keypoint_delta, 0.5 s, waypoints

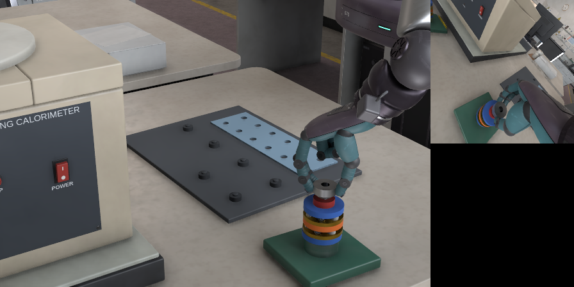R 157 501 914, -1 100 0, -84 0 54, 27, tips 13 24 124, 24 66 125, 6 66 125, -10 41 57, -21 40 52. Base. Camera 631, 0 43 90, 100 1 0

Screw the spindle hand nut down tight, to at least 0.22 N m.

R499500498478501478525501526t500497500i500503500m500503500r500500500l500500500 B500500500
